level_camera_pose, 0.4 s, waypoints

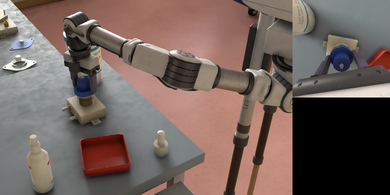R -205 741 1089, 1 100 0, 83 -1 -55, 67. Camera 845, 0 59 81, 100 0 0
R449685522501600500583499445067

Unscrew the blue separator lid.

R448685522500600501594500534057
